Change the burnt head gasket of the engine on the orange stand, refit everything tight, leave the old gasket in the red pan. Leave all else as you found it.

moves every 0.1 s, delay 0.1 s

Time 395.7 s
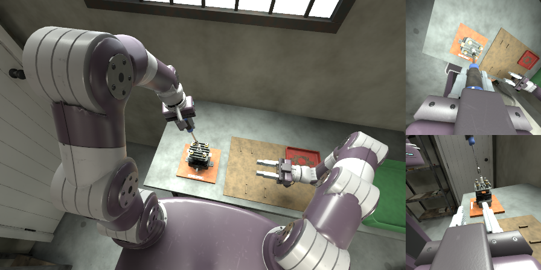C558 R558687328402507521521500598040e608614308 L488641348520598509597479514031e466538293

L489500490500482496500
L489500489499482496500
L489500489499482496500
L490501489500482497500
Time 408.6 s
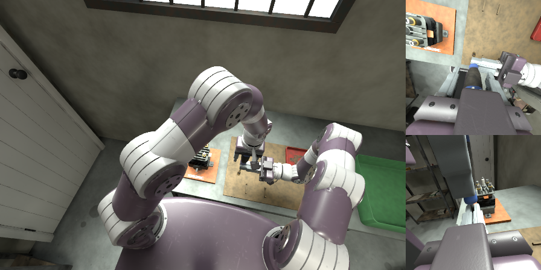C558 R541689331402507520521500598006e596615316 L544674330501600500598499479060e509562305

L499497499
L499488500
L498477500
L498464499
L496455499500500501500
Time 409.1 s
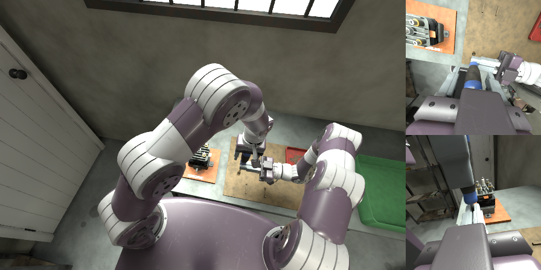C558 R541689331402507520520500598006e596615316 L544665331501600500598499479060e505556302

L483458502
L468470506
R498499500 L456481509
R498499500500500499500 L449490509
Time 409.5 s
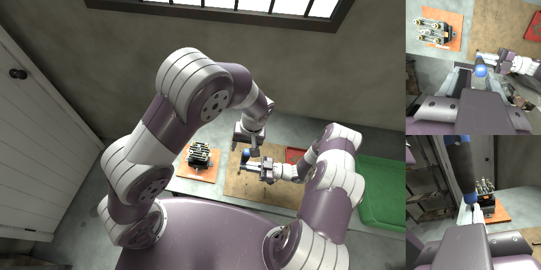C558 R541689332402507520521500598006e596615316 L535652333501600501598499479060e493547299

R501502498499500495500 L446495508
R504505495498500489500 L445498506
R508509492496500483500 L445501503
R511512491495500478500 L444504501
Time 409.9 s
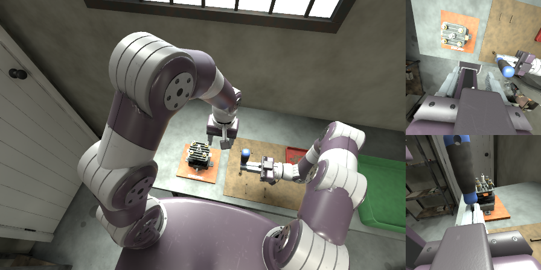C558 R542691330404519520521500598006e597609315 L513650336501600500598499479060e481542297

R513514490495500475500 L445507499
R513514490495500474500 L445508498
R514514490494500474500 L445509498
R514513490494500474500 L446509498
